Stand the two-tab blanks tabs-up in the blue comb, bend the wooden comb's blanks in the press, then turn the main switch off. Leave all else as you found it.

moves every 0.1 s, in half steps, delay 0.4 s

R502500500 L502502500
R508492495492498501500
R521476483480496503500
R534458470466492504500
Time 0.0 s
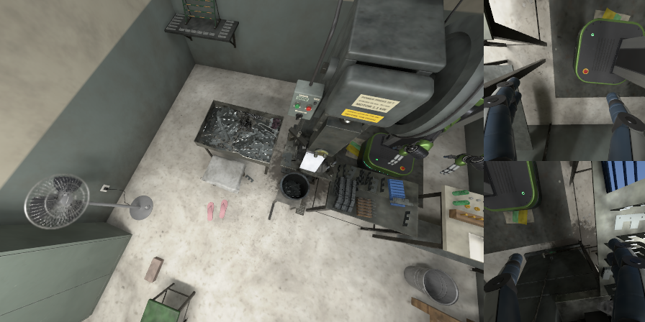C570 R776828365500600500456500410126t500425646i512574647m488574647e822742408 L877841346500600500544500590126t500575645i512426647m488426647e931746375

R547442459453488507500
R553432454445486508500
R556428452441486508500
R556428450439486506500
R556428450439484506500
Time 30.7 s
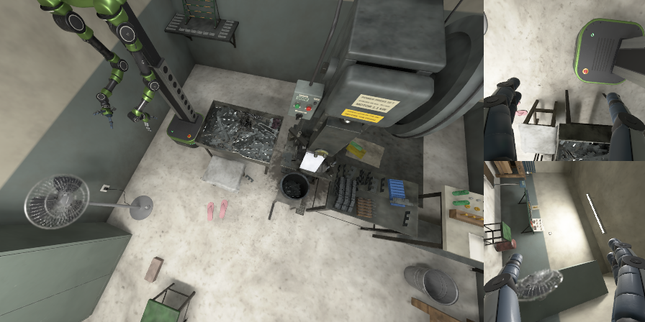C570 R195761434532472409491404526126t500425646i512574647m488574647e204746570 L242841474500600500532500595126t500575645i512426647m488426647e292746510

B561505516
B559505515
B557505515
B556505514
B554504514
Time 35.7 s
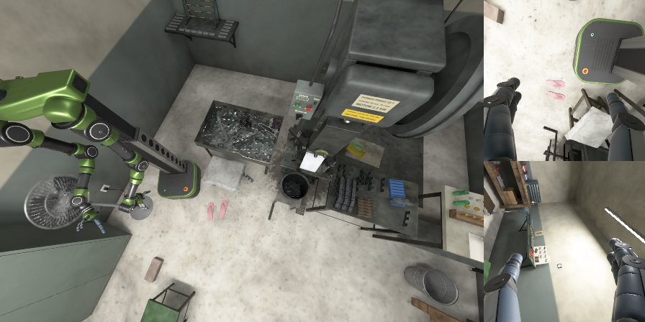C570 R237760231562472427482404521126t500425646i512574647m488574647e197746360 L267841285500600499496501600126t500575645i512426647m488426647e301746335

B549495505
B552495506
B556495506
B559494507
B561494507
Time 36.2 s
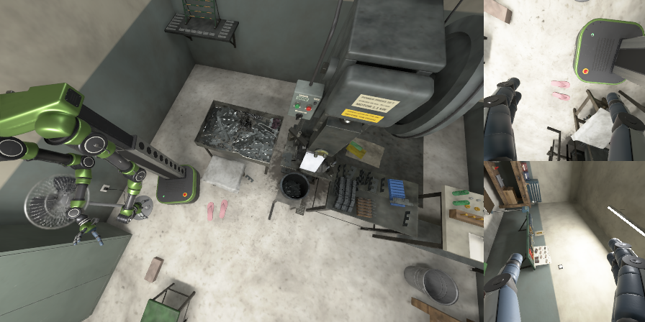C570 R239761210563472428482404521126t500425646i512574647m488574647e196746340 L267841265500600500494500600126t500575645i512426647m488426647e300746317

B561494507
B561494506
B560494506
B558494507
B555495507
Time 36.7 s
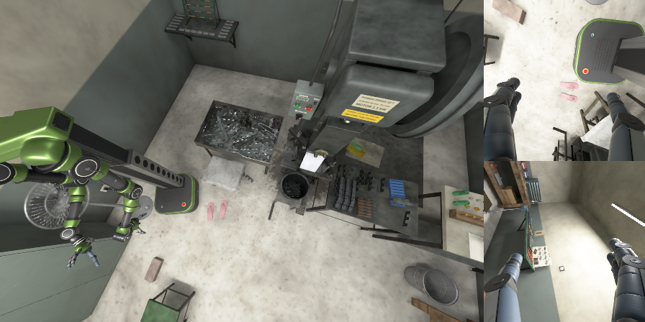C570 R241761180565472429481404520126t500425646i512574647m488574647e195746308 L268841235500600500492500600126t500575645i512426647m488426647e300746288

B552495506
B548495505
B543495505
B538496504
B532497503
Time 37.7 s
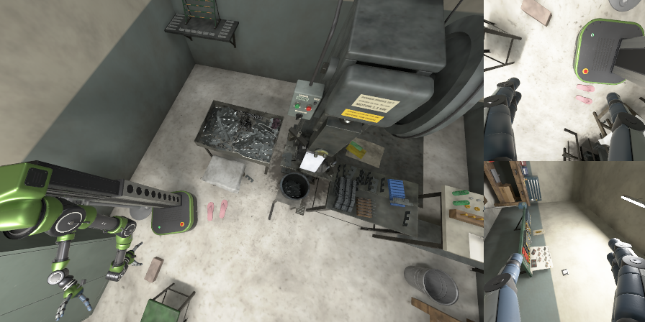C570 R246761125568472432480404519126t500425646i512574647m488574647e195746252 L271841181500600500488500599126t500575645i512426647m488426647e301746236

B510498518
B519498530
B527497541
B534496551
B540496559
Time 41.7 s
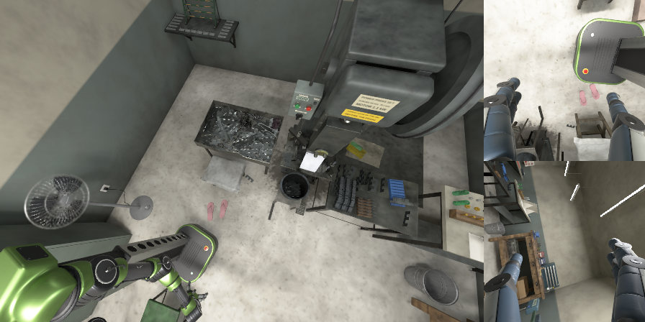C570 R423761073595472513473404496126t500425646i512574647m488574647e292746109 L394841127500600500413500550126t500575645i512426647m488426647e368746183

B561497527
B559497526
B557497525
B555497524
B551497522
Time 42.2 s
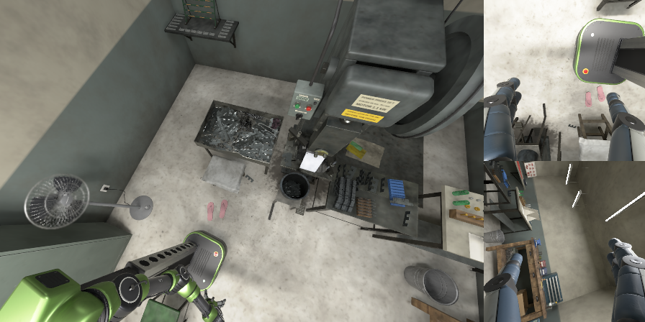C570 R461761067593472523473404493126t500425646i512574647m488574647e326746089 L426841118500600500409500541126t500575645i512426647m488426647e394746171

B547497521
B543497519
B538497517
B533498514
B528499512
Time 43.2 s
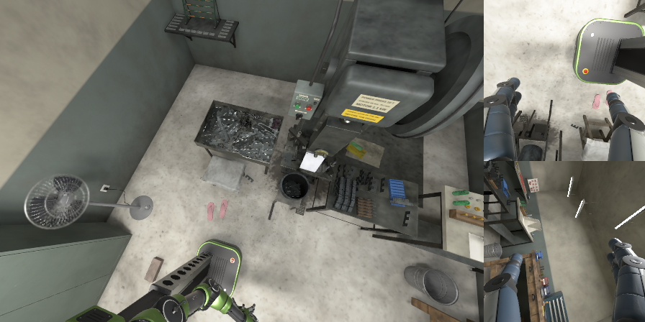C570 R516761065589472537475404489126t500425646i512574647m488574647e379746067 L474841110500600500404500526126t500575645i512426647m488426647e435746159

B506500501
B512500502
B518501503
B525501504
B530501505
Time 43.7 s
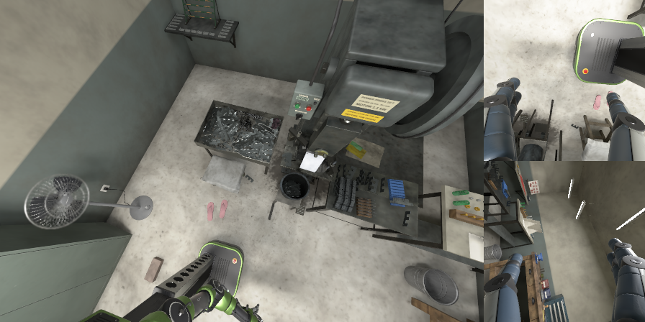C570 R522761066588472538475404489126t500425646i512574647m488574647e386746065 L479841110500600500403500525126t500575645i512426647m488426647e439746157

B535501506
B539501507
B543501508
B547501508
B551502509
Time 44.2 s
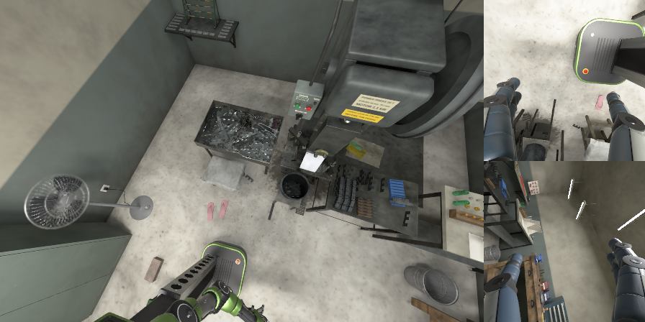C570 R533761065588472539475404488126t500425646i512574647m488574647e397746063 L489841109500600500403500523126t500575645i512426647m488426647e449746156

B554502510
B557502510
B560502510
B561503511
B562503511
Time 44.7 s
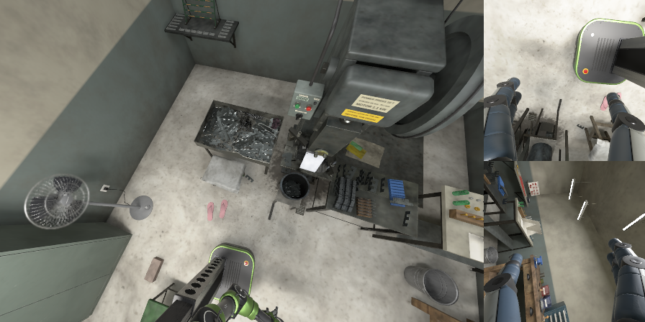C570 R557761064586472542475404488126t500425646i512574647m488574647e422746058 L513841106500600500402500521126t500575645i512426647m488426647e472746152

B563502511
B564502511
B563502511
B562502511
B560502511
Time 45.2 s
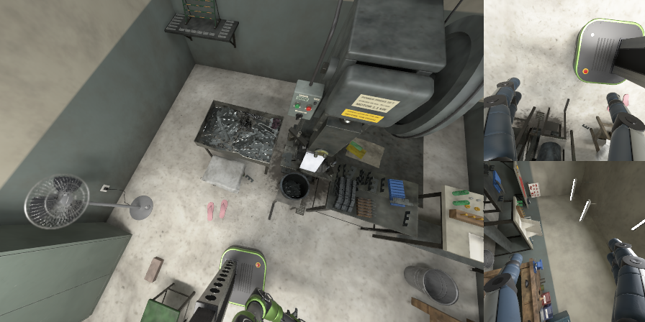C570 R592761064585472545476404487126t500425646i512574647m488574647e456746052 L545841105500600500401500517126t500575645i512426647m488426647e502746149

B559502510
B556502510
B553502509
B550502509
B546502508
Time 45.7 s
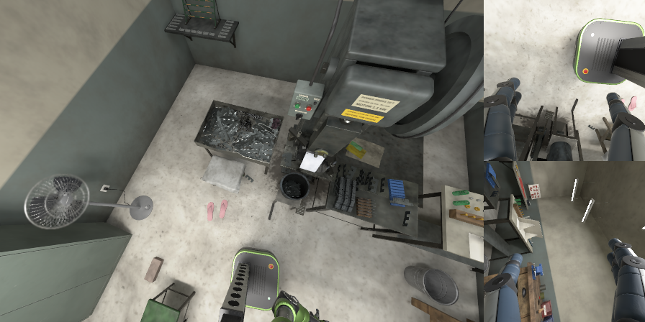C570 R627761066583472549476404486126t500425646i512574647m488574647e491746048 L579841104500600500401500513126t500575645i512426647m488426647e533746146

B542501508
B537501507
B532501506
B527501504
B522501503
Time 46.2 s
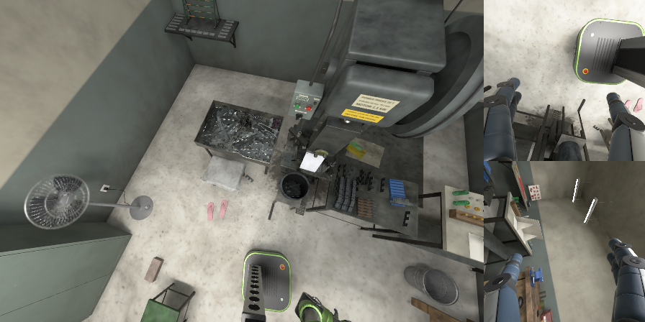C570 R656761068581472552477404485126t500425646i512574647m488574647e521746046 L606841104500600500400500509126t500575645i512426647m488426647e559746145

B517501503
B511500502
hold
B503500502
B506501505
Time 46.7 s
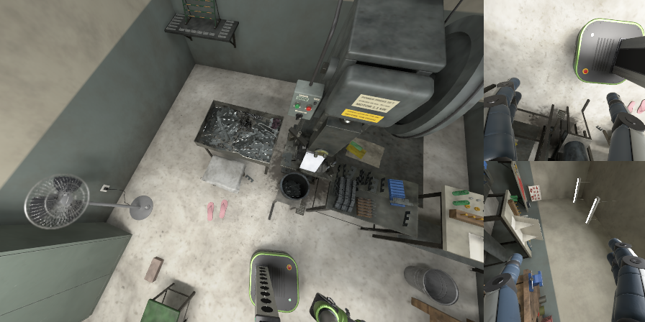C570 R673761070580472553477404484126t500425646i512574647m488574647e538746045 L623841105500600500400500507126t500575645i512426647m488426647e575746145

B512501509
B518501514
B525501518
B530501522
B535502526
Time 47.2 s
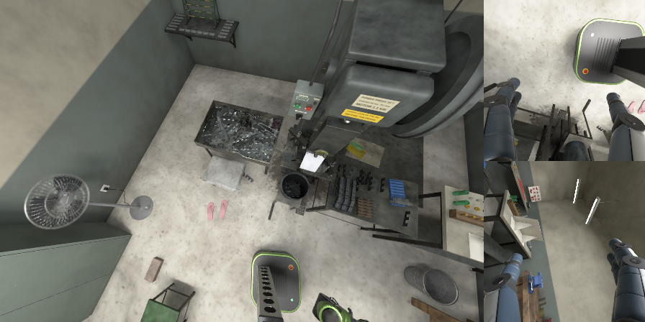C570 R676761071579472554477404484126t500425646i512574647m488574647e543746045 L626841106500600500400500506126t500575645i512426647m488426647e578746145

B539502530
B544503532
B548503535
B551504539
B554504541
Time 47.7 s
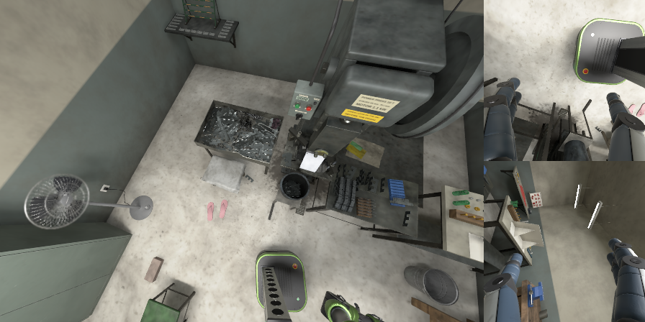C570 R692761081575472560479404483126t500425646i512574647m488574647e561746045 L640841112500600500400500499126t500575645i512426647m488426647e589746148

B557504543
B560504545
B562505546
B563505546
B563505547
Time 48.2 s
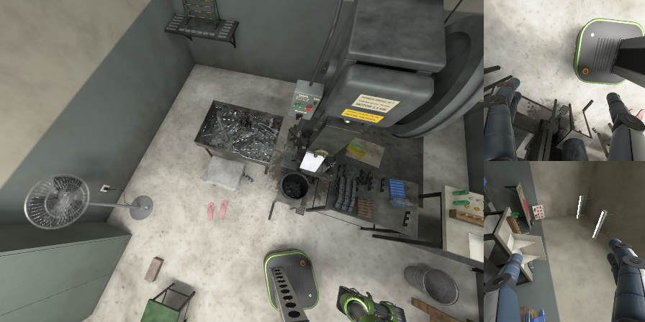C570 R720761102567472569481404480126t500425646i512574647m488574647e594746049 L663841126500600500401500485126t500575645i512426647m488426647e608746155

B563505548
B563505547
B562504546
B560504545
B558504544
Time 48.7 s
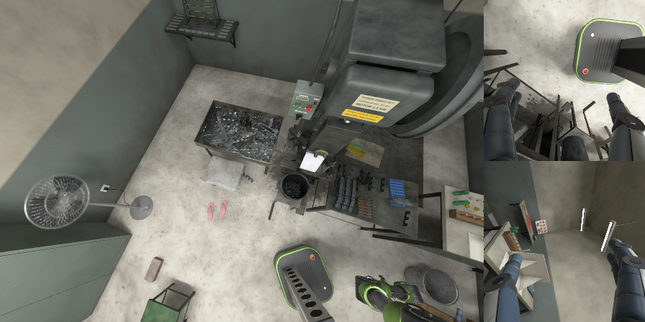C570 R750761135554472580485404477126t500425646i512574647m488574647e636746061 L690841148500600500405500469126t500575645i512426647m488426647e631746167

B556504542
B553504540
B549504537
B545503534
B541502531
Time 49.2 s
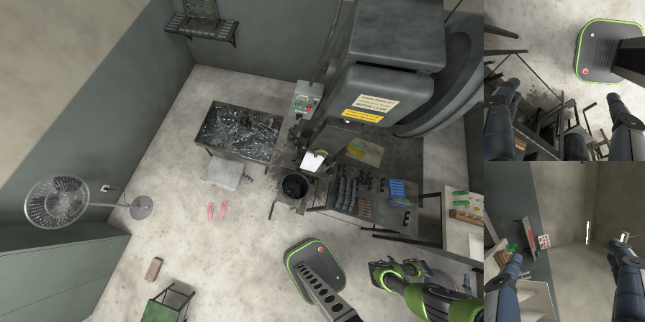C570 R774761172539472588489404475126t500425646i512574647m488574647e674746079 L713841175500600500412500453126t500575645i512426647m488426647e651746183

B537502528
B532502524
B526501519
B521501515
B515501512
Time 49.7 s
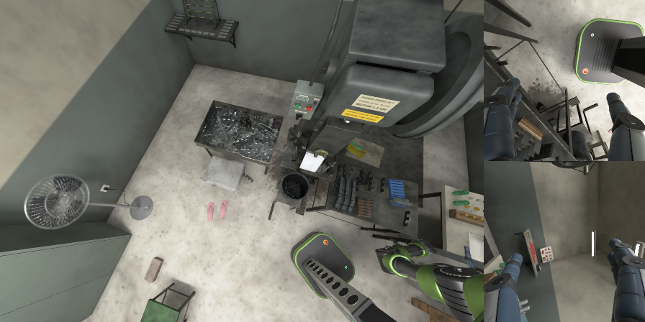C570 R788761203527472592493404473126t500425646i512574647m488574647e701746098 L727841198500600500419500441126t500575645i512426647m488426647e664746198

B510501508
hold
hold
hold
R502498506498498500500t500508500i500492500m500492500 L505482510501510488500t500491500i500509500m500509500
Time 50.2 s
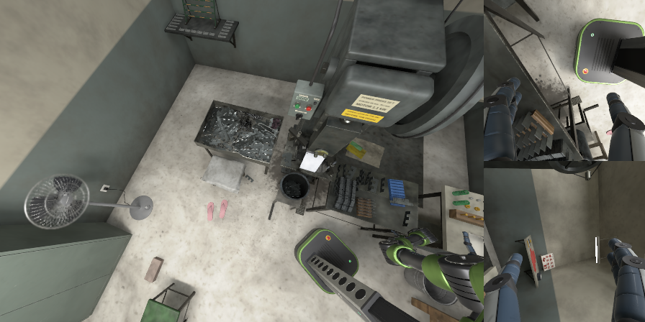C570 R793761220521472594495404473126t500425646i512574647m488574647e714746109 L733841211500600500423500436126t500575645i512426647m488426647e670746207

R507498515494498500500t500512500i500488500m500488500 L512466525500520476500t500488500i500512500m500512500
R509498521492496501500t500511500i500489500m500489500 L517446537500532468500t500489500i500511500m500511500
R506498523492496501500t500511499i500490499m500490499 L521434546501540464500t500489499i500511499m500511499
R504496522492496501500t500511500i500489500m500489500 L522428550503546462500t500489500i500511500m500511500
R507494521492496499500t500511500i500489500m500489500 L524424550505550464500t500489500i500511500m500511500
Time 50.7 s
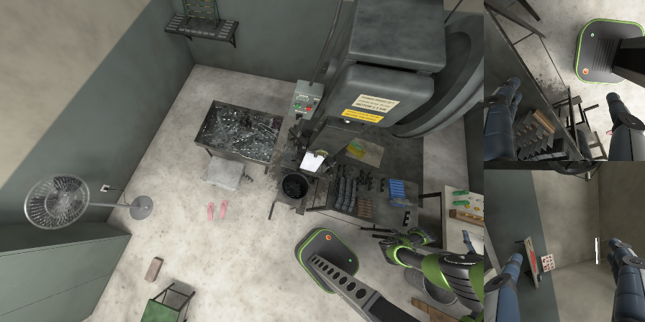C570 R793761221520472594495404473126t500427646i512572647m488572647e715746110 L733840212501600500423501436126t500573646i512428647m488428647e670746207

R507496521490496501500t500512500i500488500m500488500 L526424552508552467500t500488500i500512500m500512500
R509496521490494499500t500511500i500489500m500489500 L528422552510554471500t500488500i500512500m500512500
R510496525490494501500t500511500i500489500m500489500 L528424552512554473500t500489500i500512500m500512500
R512496527490494501500t500512500i500488500m500488500 L528424552514556477500t500488500i500512500m500512500
R512494529488494501500t500512500i500488500m500488500 L528424552514556479500t500488500i500512500m500512500
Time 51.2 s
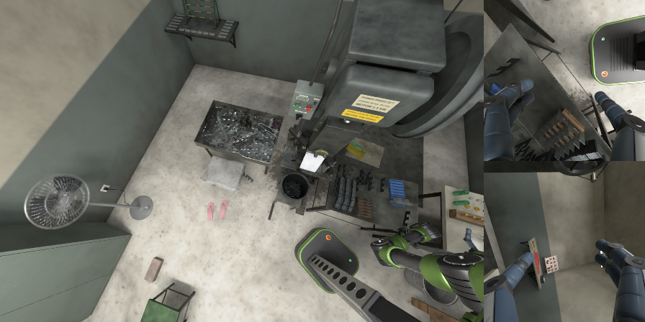C570 R795761226518478596496403478091t500445646i512553647m488553647e719747113 L738828221525597497411521459090t500554646i512447647m488447647e660747205

R512496531488494501500t500512500i500488500m500488500 L528424552515556481500t500488500i500512500m500512500
R510494531488494501500t500512500i500488500m500488500 L528424552517558485500t500488500i500512500m500512500
R510496531486494501500t500513500i500488500m500488500 L526426550519558487500t500488500i500512500m500512500
R512494531486494501500t500513500i500487500m500487500 L528426550521558489500t500487500i500512500m500512500
R512494531486494501500t500504499i500496499m500496499 L528424550521558491500
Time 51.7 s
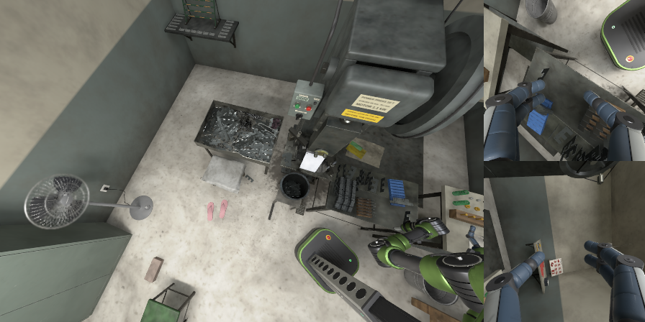C570 R797760231514485598497401485056t500463646i512536647m488536647e724748117 L745813231540591491408540497055t500537646i512465647m488465647e658748205

R512494533488492501500t500513495i500489497m500489497 L530424550523558494500t500492497i500506498m500506498
R512494531488492501500t500503499i500498499m500498499 L528424550522558496500t500496500i500503500m500503500
R512494531488492501500t500511497i500492498m500492498 L528424550524556498500t500494498i500505499m500505499
R512494531488494499500t500497502i500500501m500500501 L529426548524556500500t500487495i500511497m500511497
R512496531488494501500t500503500i500497500m500497500 L531424548524556504500t500499500i500501500m500501500
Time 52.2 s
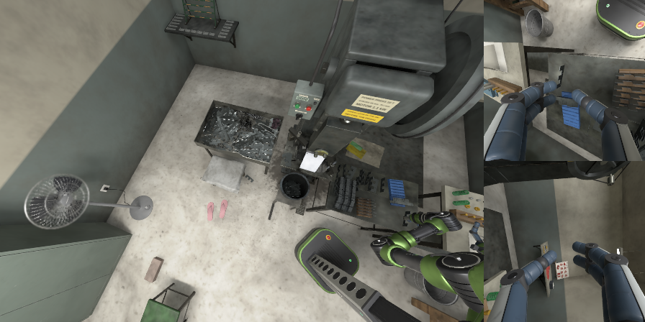C570 R800760238510494599498400494023t500480646i512520647m488520647e730747123 L751798242543589485419546537020t500519646i512481647m488481647e663747207

R510496531488494501500t500495503i500502502m500502502 L531424548524558506500t500493498i500506498m500506498
R512494533488494501500t500497501 L531424548525556508500t500507504i500496502m500496502
R510494531486494501500t500496501i500502501m500502501 L531424548525556510500
R510494529488494501500 L531424548525556512500
R508494523490494501500 L531422548525556514500
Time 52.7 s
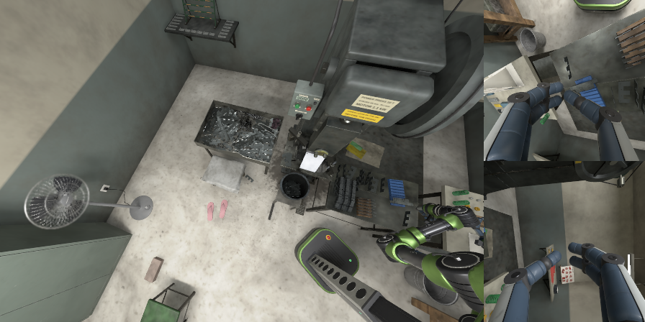C570 R802759244505502600499400502011t500486644i512514646m488514646e737747129 L757783252538591482442538572000t500507642i512490645m488490645e671746212

R507498521492494499500 L533422548525554516500t500501500
R507496519492496499500 L531422548525554520500
R507496519492496499500 L533424548522552522500
R507496519492496501500 L531426546522552524500
R507496519492496501500 L527434542520546524500
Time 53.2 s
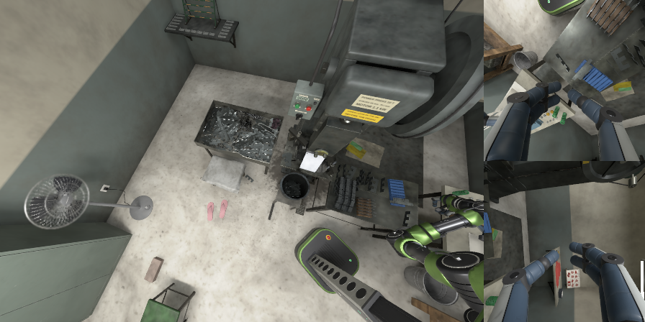C570 R805759251501510599500401510016t500483645i512516647m488516647e743745136 L763768262525596486474521594010t500514646i512487646m488487646e682743217

R505496518492496499500 L522442534517538521500
R503496512 L515462521511526513500
R500496506 L505478510
hold
hold
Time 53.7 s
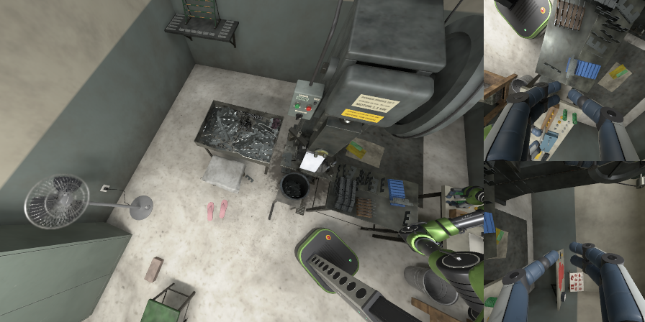C570 R807759255497516599500401516016t500483645i512516647m488516647e747743141 L769753272506600495507504600011t500514646i512487646m488487646e695736223

hold
hold
hold
hold
R500496500
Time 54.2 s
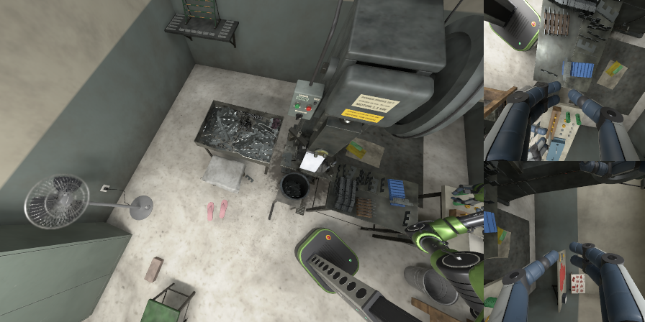C570 R807758256496518598499402518016t500483645i512516647m488516647e749742143 L771749275500600500519500598011t500514646i512487646m488487646e699734225

hold
hold
R498498500
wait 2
R498500500 L498500500
R498506498e504506502 L498506500e504504502
